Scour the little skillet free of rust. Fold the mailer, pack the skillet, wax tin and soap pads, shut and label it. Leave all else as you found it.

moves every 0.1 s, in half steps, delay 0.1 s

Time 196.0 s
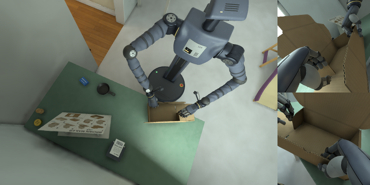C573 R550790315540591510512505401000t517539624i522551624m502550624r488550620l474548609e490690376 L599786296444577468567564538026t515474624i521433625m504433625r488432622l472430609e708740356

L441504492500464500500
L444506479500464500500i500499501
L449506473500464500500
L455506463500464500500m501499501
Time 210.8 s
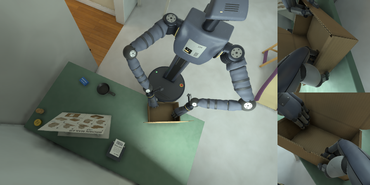C573 R550790315540591510512505401000t517539624i522551624m502550624r488550620l473548609e490690376 L595792288515587453599484502024t515463623i521421625m503425625r487427622l472424609e679705298

Lt500489496i501503500m501504499
Li501504500m501505499
Lt499498499i500503500m501501500l500502500
Lt501490496i500510499m500504500
L498506499502500501500t502478490i499517497m500507499
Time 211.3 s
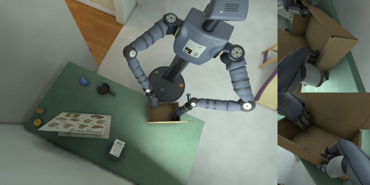C573 R550790315540591510512505401000t517539624i522551624m502550624r488550620l474548609e490690376 L595792288517586453598482503025t516463623i521421625m504425624r487428622l472425609e677703296

L499506497501500503500t504469484i499521496m500510498
L501504498501500503500
Li500520496m501510497
L497504498501500503500i500520495m501510497r500501500l500501500
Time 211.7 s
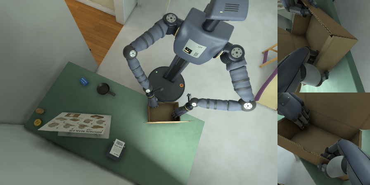C573 R550790315540591510512505401000t517539624i522551624m502550624r488550620l474548609e490690376 L596792288516587453599484503018t515459622i520425625m504428624r487428622l473426609e678704297

R501526506 L494504499500500507500t504472485m501509497r500502500l500502500
L493502500500500514500l500503500
L493502500500502519500i500512497m500506499r500502500
R501526506 L492502502499502521500t505475486i500509498r500503500l500503500
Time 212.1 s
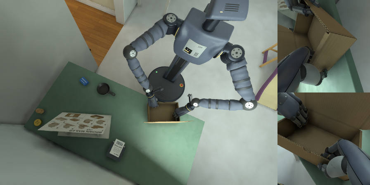C573 R550790315540591510512505401000t517539624i522551624m502550624r488550620l473548609e490690376 L597792288510588453599491503004t514454620i520435623m505434622r487430622l473428609e682705299

R500526507 L492502502501502522500m500505499
R501526506 L492502502501502522500t506475486i500510497m500506498
R501526506 L492502502501500522500i500511497m500507498r500502500l500502500
L490502501500500523500m500508498r500506498
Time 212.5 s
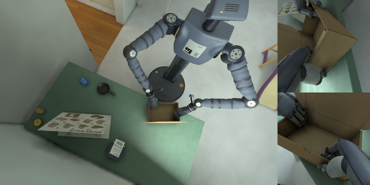C573 R550790315540591510512506401000t517539624i522551624m502550624r488550620l473548609e490690376 L597792288497588453600505503004t514453620i521434624m504433624r487432622l473430609e689708303

L490502501500502523500t507475486
L492502502501502522500
L492504502501500522500m500507497
L492504502498500522500t508474486
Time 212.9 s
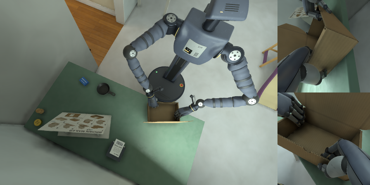C573 R550790315540591510512505401000t517539624i522551624m502550624r488550620l473548609e490690376 L596793288483587453598521503003t513454621i521436624m504434624r487432622l473429609e695713309

L493504500499500516500i499508497
Lt509474486i499507498l500504500
Lt510474486
L493502500
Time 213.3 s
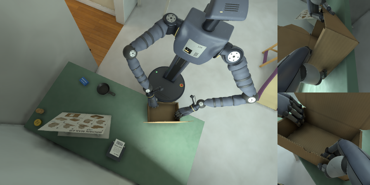C573 R550790315540591510512505401000t517539624i522551624m502550624r488550620l473548609e490690376 L596793288478585453596527503004t512454621i520437624m504434624r487432622l473427609e698716313

L499504497500500500500m500507496r501506498
hold
hold
hold
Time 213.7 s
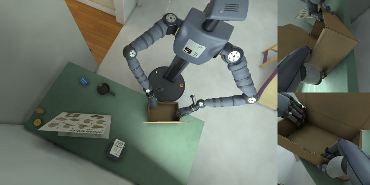C573 R550790315540591510512505401000t517539624i522551624m502550624r488550620l473548609e490690376 L596793288480586453597525503003t513454621i520436624m504434624r487431622l473427609e697715312

hold
L499504497500500500500
Lt511475486m500509496l499504500
hold
hold
